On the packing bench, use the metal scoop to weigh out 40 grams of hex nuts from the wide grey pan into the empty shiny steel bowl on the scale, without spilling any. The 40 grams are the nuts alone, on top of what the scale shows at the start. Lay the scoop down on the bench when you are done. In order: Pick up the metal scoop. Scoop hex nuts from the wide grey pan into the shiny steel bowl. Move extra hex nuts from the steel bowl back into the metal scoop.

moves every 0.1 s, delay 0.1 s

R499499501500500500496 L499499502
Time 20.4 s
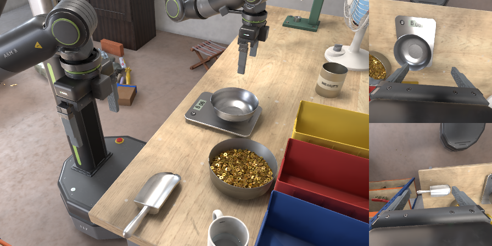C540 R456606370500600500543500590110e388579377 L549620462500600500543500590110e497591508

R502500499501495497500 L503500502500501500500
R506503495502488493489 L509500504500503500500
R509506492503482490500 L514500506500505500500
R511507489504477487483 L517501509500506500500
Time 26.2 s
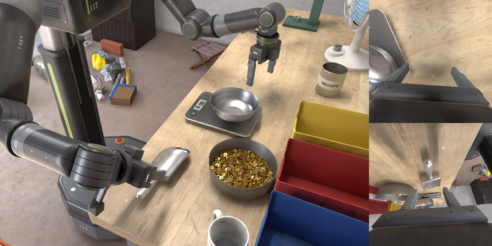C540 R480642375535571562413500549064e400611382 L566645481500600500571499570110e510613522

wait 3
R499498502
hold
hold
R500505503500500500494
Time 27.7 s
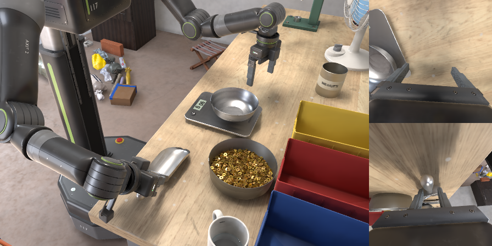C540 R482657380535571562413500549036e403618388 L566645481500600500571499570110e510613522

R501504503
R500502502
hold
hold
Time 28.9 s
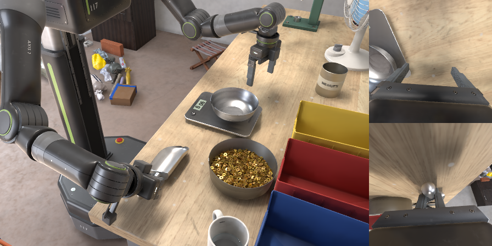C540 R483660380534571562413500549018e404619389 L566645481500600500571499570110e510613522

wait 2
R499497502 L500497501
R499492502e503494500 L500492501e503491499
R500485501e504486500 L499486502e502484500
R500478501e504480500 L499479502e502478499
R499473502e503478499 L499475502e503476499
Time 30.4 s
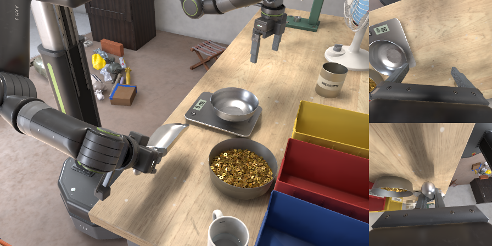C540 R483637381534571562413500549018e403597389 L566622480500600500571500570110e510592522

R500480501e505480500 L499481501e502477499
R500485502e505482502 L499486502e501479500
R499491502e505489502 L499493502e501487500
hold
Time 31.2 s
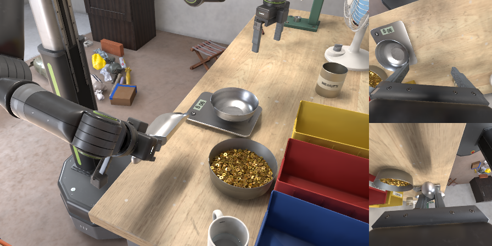C540 R483629380534571562413500549018e404588389 L566614480500600500571499570110e510582522

R503497500498502500500
R508496499495505500500
R521494495487512501500
R535492489478521502500
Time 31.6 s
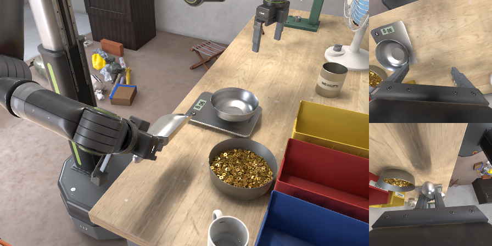C540 R485628380536573558414501552018e404588390 L566613480500600500571499570110e510582522

R541489487475524502500
R538488488477522501500
R533489489479519501500
R530490490479516502500
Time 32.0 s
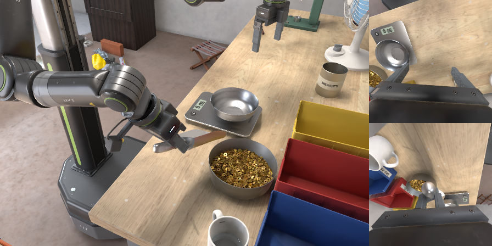C540 R501624374546587516435521573018e410592395 L566613481500600500571499570110e510582522

R527491492478510502500
R524491495476503502500
R521492498475496504500
R520494500474490505500
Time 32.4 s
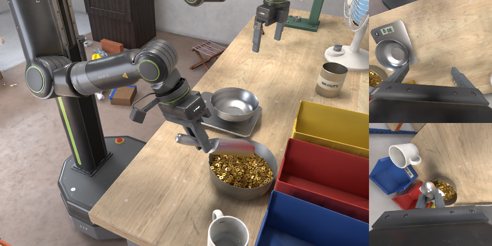C540 R513621370544587480446544571018e424597406 L566613480500600500571499570110e510582522

R517496501477488505500
R512496501482490505500
R506497501489494503500
hold
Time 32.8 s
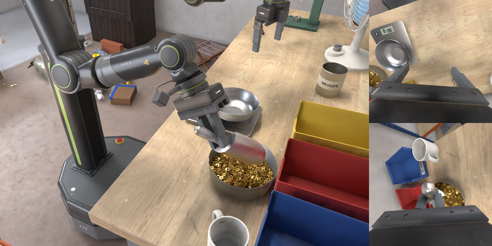C540 R521619370543580458433560544018e432600417 L566613481500600500571500570110e510582522

R499499501
hold
hold
R500506500497498500500
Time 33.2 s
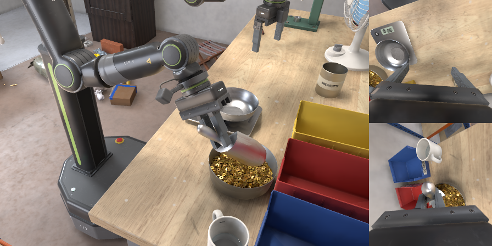C540 R522619370543579456432561541018e433600418 L566613481500600500571499570110e510582522

R502516499494495499500
R502522500493493499500
R501523501493493498500
R500522505495495497500
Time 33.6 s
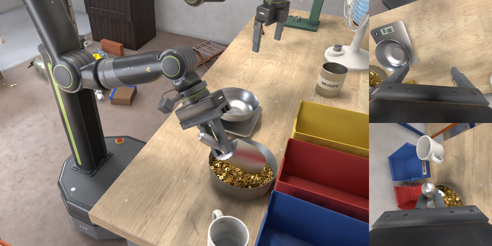C540 R523625369546575453430563532018e431602421 L566613481500600500571500570110e510582522

R499519508498497496500
R498515511500499495500
R497514514501500496500
R498511516502500498500
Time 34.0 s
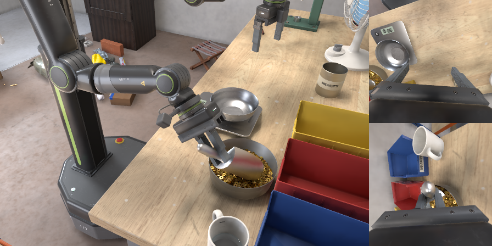C540 R523633371554569452433570526018e426605426 L566613481500600500571499570110e510582522

R498509518502499499500
R499507519503499499500
R499507520504499498500
R499507519505499499500 L499499501
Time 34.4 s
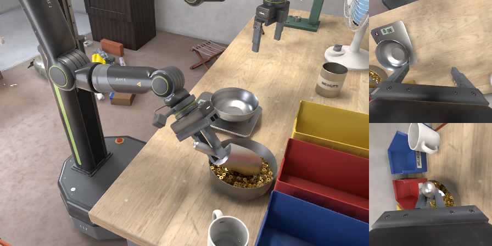C540 R522636377557566451438574527018e423608432 L566613480500600500571499570110e510582522

R498507516507501501500
R498506512512504503500
R497506510518507505500
R495506509522509506500
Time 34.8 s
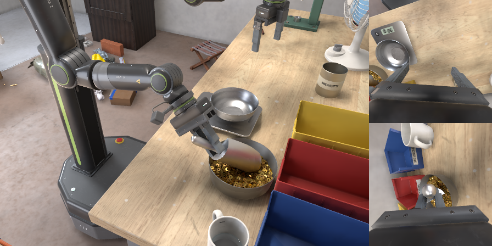C540 R521637382557568454442573535018e423608436 L566613480500600500571499570110e510582522

R495505508523509506500
R495505508522508506500 L499499502
R494504507522507504500
R494504505521506502500
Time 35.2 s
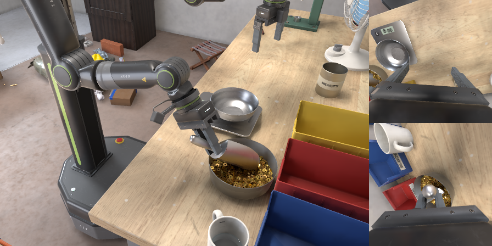C540 R520638384547582467447556564018e427606429 L566613480500600500571499570110e510582522

R495503502520506500500
R495502501521506498500
R495500500522506497500
R495497499522506496500
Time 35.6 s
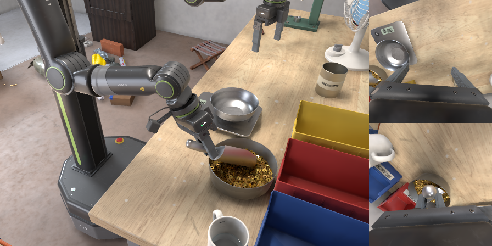C540 R517640384544589488455533583018e426603419 L566613480500600500571499570110e510582522

R495495498521506496500
R495493496521506497500
R496491495521506498500
R495490496521505496500
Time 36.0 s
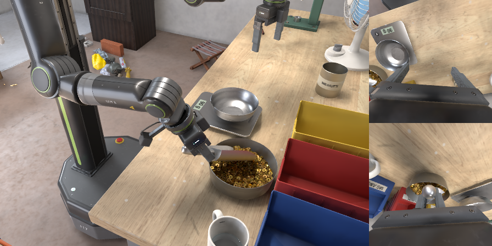C540 R516639382549586514464505593018e423598407 L566613481500600500571500570110e510582522

R494490497521504494500
R492492498520502491500
R492494500518501488500
R491497502514501488500
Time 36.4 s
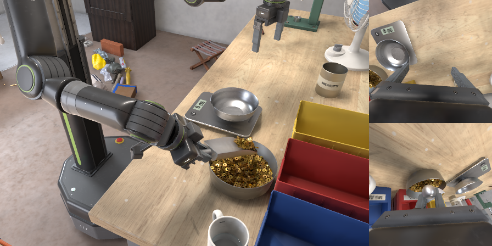C540 R513636380557573538468477592018e419593399 L566613480500600500571499570110e510582522

R493497502511500490500
R496498502506500494500
hold
R499499502
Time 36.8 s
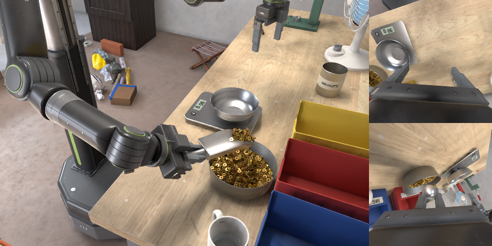C540 R511635380567556549465466587018e415593397 L566613480500600500571499570110e510582522

hold
R499498502501500499500
hold
hold
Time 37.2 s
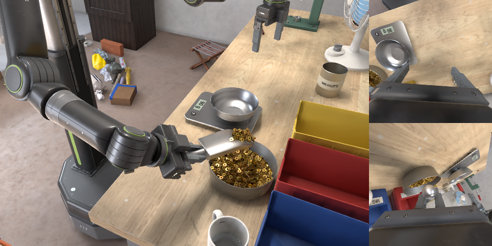C540 R511636380567556549465466587018e415593397 L566613481500600500571499570110e510582522

R498499502506499500500
R497500502513499501500
R497501503519499501500
R498501505522499502500
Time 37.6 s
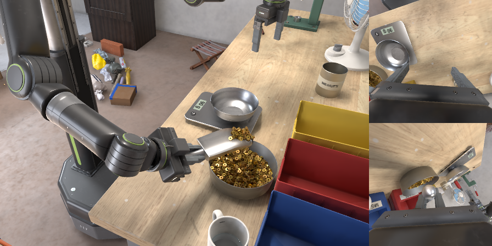C540 R510636381566551555464457583018e418592396 L566613481500600500571499570110e510582522

R499500511519499502500
R499498519512500502500
R499497530506500503500
R500496539502500503500
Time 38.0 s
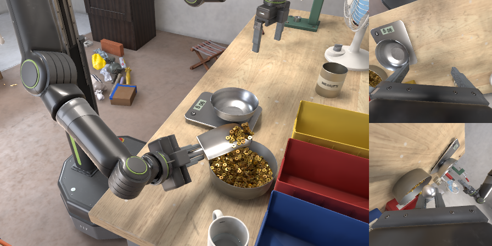C540 R510637384564536568465435568018e426589396 L566613480500600500571499570110e510582522

R501494542500500502500
R501494543500501502500
R502495542500501502500
R502496542500500503500
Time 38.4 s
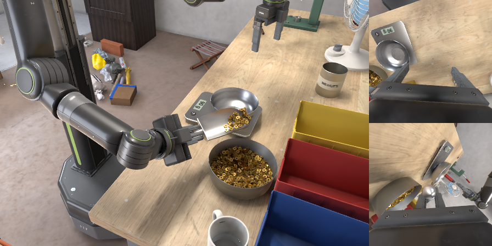C540 R510636402562540567470433568018e416599405 L566613481500600500571499570110e510582522

R502496542500500503500
R501495542500500502500
R501495541500500502500
R502495539500500502500
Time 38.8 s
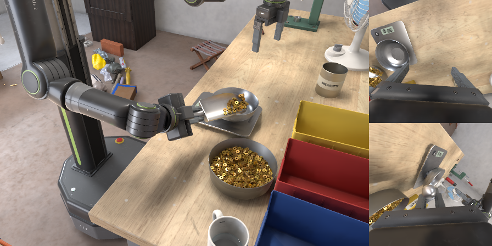C540 R511635420560544566475432569018e413605418 L566613480500600500571499570110e510582522

R502495533500500504500
R502494526500500507500
R502492518498501512500
R503489514497501516500
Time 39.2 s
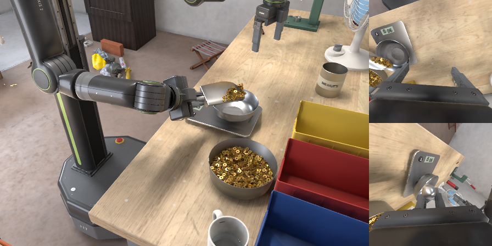C540 R512633435556550565481431570018e414609429 L566613481500600500571500570110e510582522

R503487510498501518500
R503487507499501519500
R502488505500502517500
R501490505503503514500
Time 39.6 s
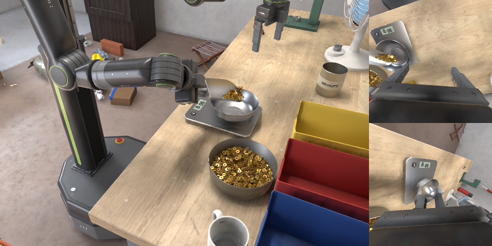C540 R513629439540568562503432573018e425607432 L566613481500600500571499570110e510582522

R500493504507504510500
R500495504510505507500
R499497502511506504500
R499498501509505503500
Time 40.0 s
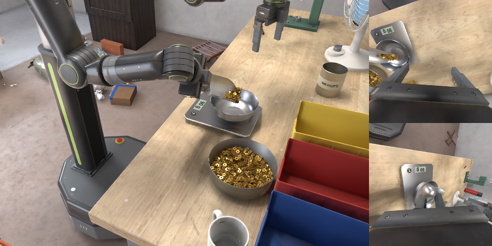C540 R514626441531568566521427566018e430605430 L566613481500600500571500570110e510582522

R499499501505503502500
R500498502502501500500
hold
hold
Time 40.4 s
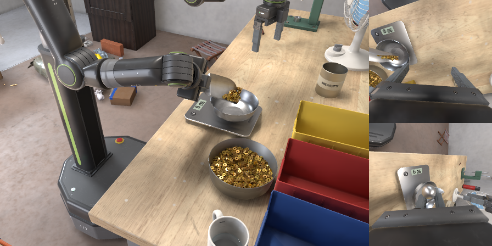C540 R514626441532563570526423557018e429605429 L566613481500600500571500570110e510582522

hold
hold
R499498501504502501500
R500498502508505502500
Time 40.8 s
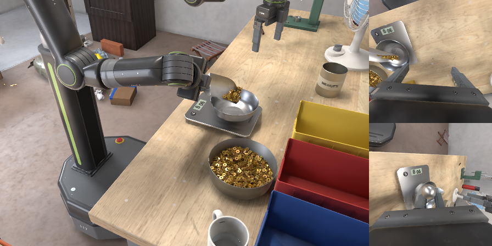C540 R514626441532563570526422557018e429605429 L566613481500600500571500570110e510582522

R500498502509506502500
R500498502509505502500
L499499501
R500498501501501500500
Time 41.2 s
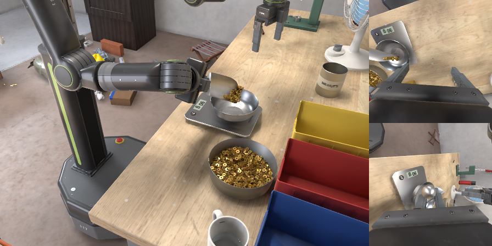C540 R515625442536555576533417544018e428605428 L566613481500600500571500570110e510582522

R500498501500500500500
hold
hold
hold
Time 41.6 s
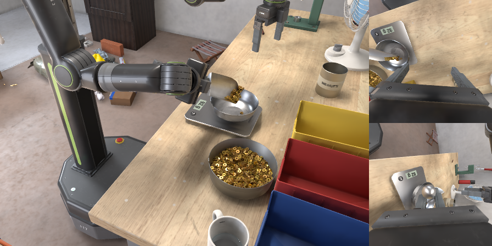C540 R515625442535554576534417543018e428605428 L566613481500600500571500570110e510582522

hold
R499498501504502501500
R499498501506504502500
R499498501504503501500
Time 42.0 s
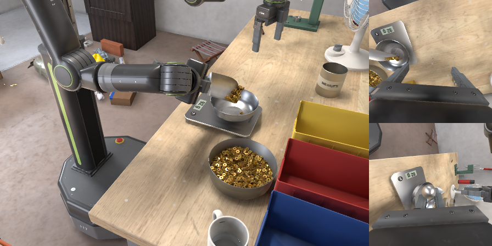C540 R515625442536553577535416541018e428605427 L566613481500600500571500570110e510582522

hold
hold
hold
R500499501504501501500
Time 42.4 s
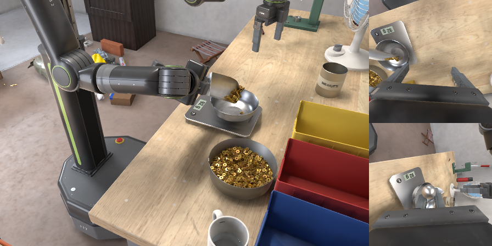C540 R515625442537551578538415537018e427605427 L566613481500600500571500570110e510582522

R500498501506503502500
R500498501504503501500
hold
hold
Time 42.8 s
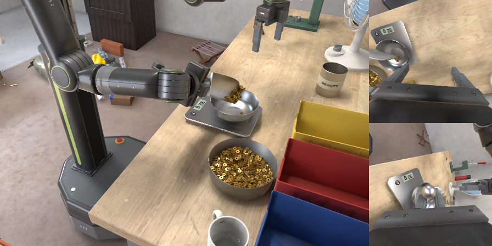C540 R515625442539547579540414531018e426605427 L566613481500600500571500570110e510582522

R499498501504501501500
R500498501506503502500
R500498500504503501500
hold
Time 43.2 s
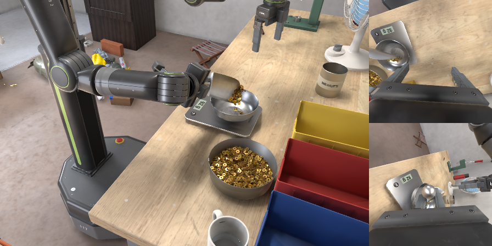C540 R516624442540543581543413525018e426605427 L566613481500600500571500570110e510582522

hold
hold
hold
hold
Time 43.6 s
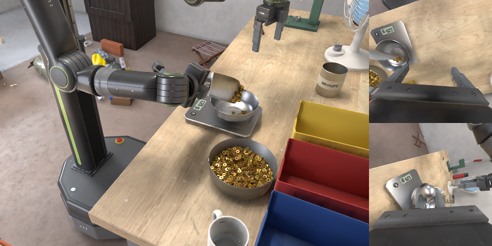C540 R516624442541543581543413524018e426605427 L566613481500600500571500570110e510582522

hold
hold
hold
hold
